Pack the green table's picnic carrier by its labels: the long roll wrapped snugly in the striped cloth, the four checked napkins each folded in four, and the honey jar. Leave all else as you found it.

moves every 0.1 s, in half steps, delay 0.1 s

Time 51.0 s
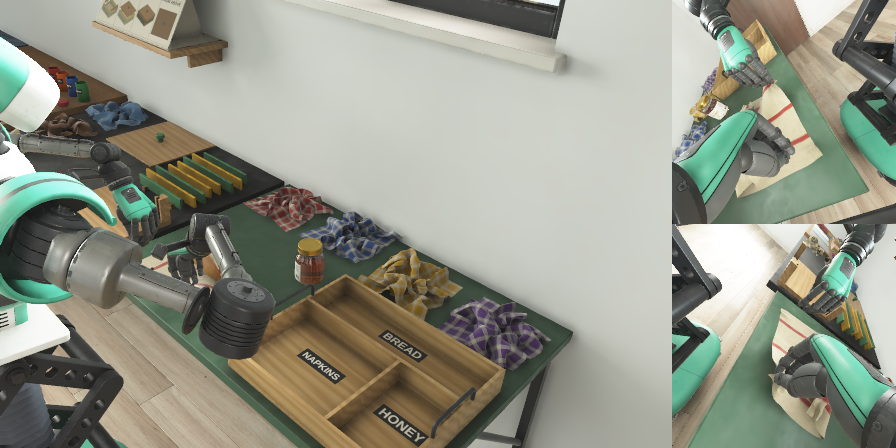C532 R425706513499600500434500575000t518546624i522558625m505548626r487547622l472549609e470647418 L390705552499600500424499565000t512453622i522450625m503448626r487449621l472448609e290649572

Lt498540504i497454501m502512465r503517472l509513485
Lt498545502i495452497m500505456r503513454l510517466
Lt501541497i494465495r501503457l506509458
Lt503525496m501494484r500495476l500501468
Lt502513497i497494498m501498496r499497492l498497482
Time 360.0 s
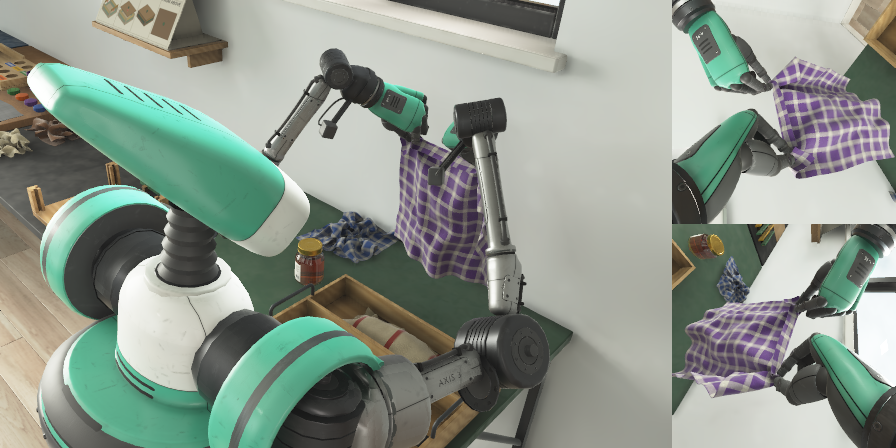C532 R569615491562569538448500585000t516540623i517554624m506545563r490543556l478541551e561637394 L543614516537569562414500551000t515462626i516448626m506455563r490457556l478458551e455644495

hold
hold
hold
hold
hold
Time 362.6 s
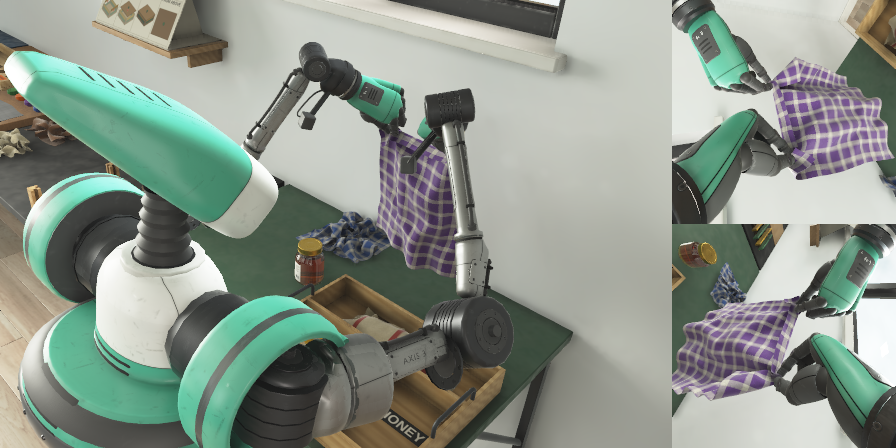C532 R558615501561569538448500585000t516540623i517554624m506545563r490543556l478541551e550637404 L532614527537569562414500551000t515462626i516448626m506455563r490457556l478458551e444644505

B497553500
B497556500
B498559500
B497562501
B497564501
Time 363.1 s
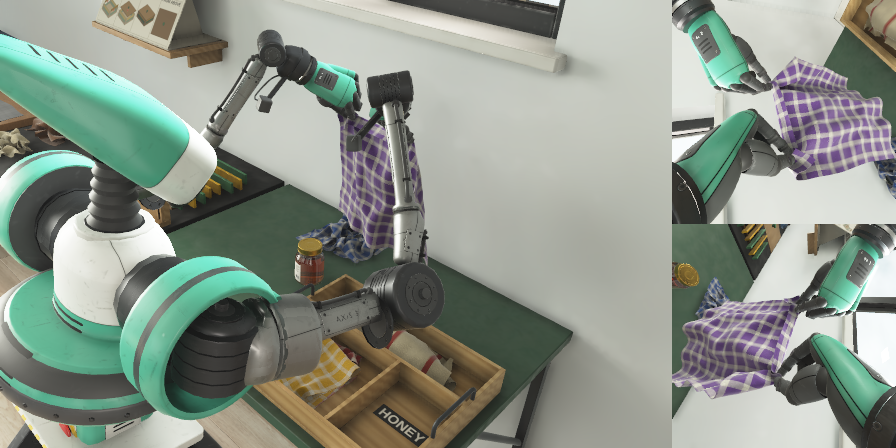C532 R537615520562569538448500585000t516540623i517554624m506545563r490543556l478541551e528637423 L511614546537569562414500551000t515462626i516448626m506455563r490457556l478458551e423644524

B497564500
B497564500
B497563500
B497562500
B497560500
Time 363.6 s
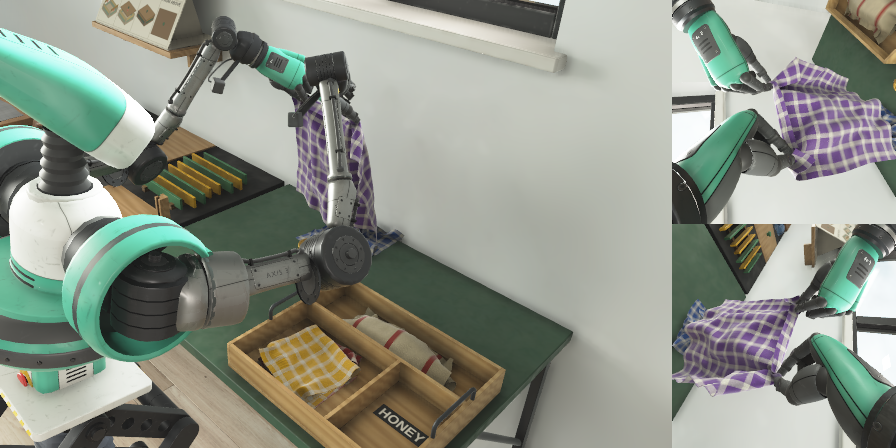C532 R511615543562569538448500585000t516540623i517554624m506545563r490543556l478541551e503637446 L485614569537569562414500551000t515462626i516448626m506455563r490457556l478458551e398644547

B497557500
B497553500
B497549501
B498544501
B498539500
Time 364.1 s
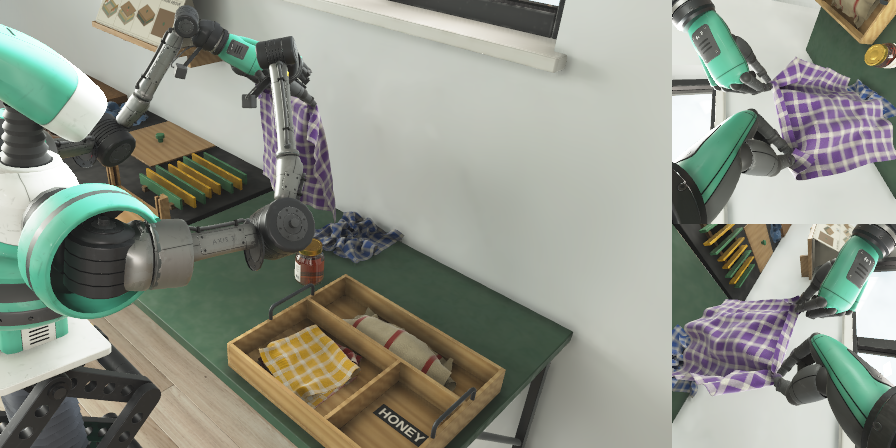C532 R491615561562569538448500585000t516540623i517554624m506545563r490543556l478541551e481637466 L465614587537569562414500551000t515462626i516448626m506455563r490457556l478458551e375644567

B499533500
B499527500
B499520500
B499513500
B500506500
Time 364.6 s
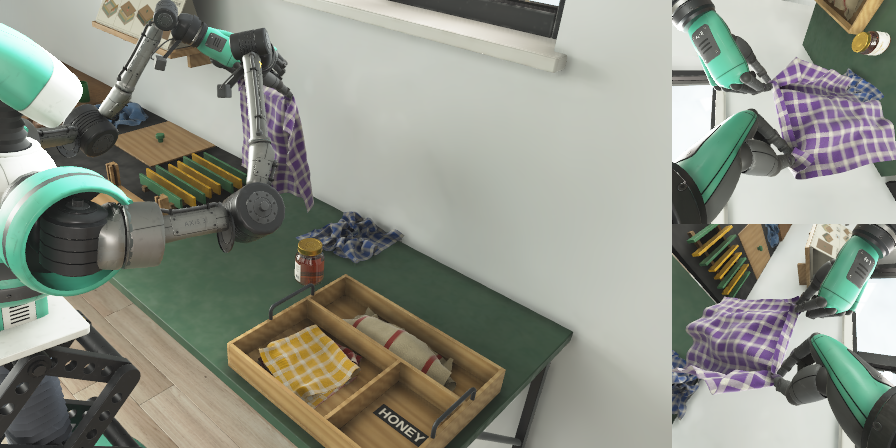C532 R476615574562569538448500585000t516540623i517554624m506545563r490543556l478541551e469637477 L451614600537569562414500551000t515462626i516448626m506455563r490457556l478458551e363644578

hold
hold
hold
hold
hold
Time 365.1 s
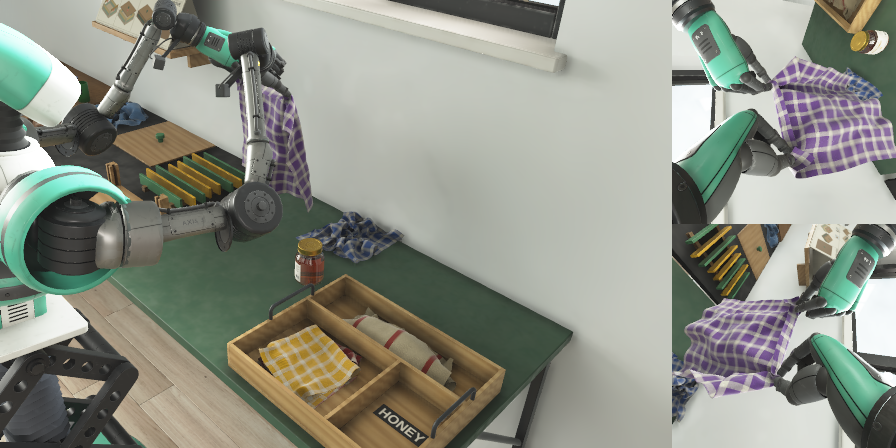C532 R476615575561569538448500585000t516540623i517554624m506545563r490543556l478541551e468637478 L450614600536569562414500551000t515462626i516448626m506455563r490457556l478458551e362644579

hold
hold
hold
hold
hold
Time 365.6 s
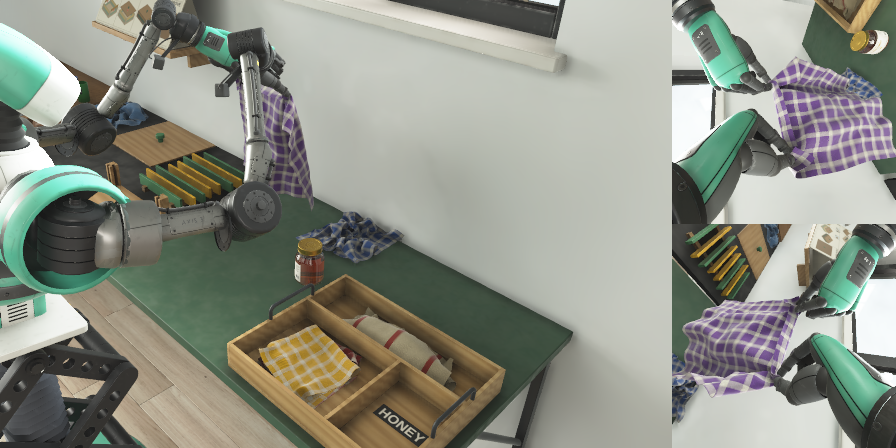C532 R476615575561569538448500585000t516540623i517554624m506545563r490543556l478541551e468637478 L450614601536569562414500551000t515462626i516448626m506455563r490457556l478458551e362644579

hold
hold
hold
hold
hold
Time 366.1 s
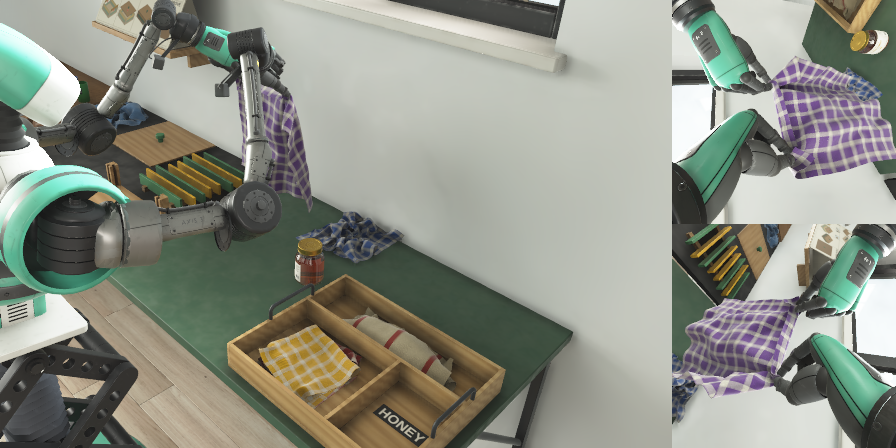C532 R476615575561569538448500585000t516540623i517554624m506545563r490543556l478541551e468637478 L450614601536569562414500551000t515462626i516448626m506455563r490457556l478458551e362644579

R490498490498500503500 L490500490496500502500
R476498481495500507500 L476500481492500504500
R464500471493500510500 L463500470491500506500
R456502462493500514500 L454504461487500508500
R451502459491500516500 L451506459484500509500
